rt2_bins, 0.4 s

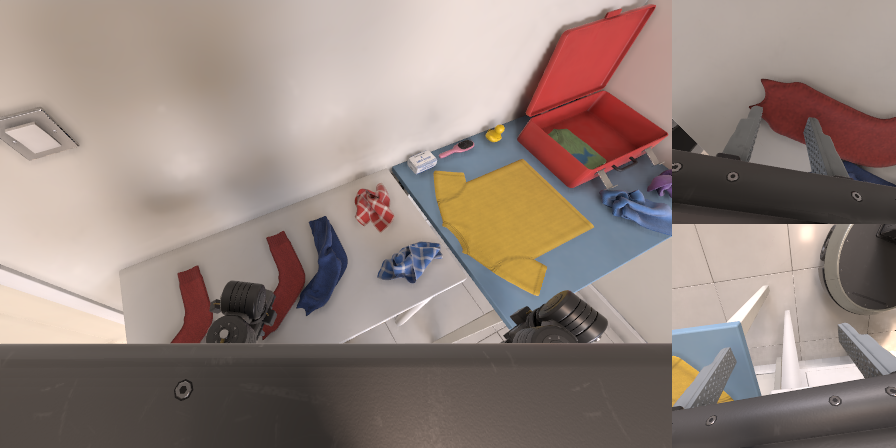R 235 -421 862, 0 0 -100, -51 86 0, 110. L 284 190 799, -1 1 -100, 96 -30 -1, 46. Base. Head 0 60. Camera 117 0 1608, 50 0 -87, 0 -100 0

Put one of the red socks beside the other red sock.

0 128 128 128 128 128 128 0 127 129 119 128 128 129 148 128 128 128 128 128
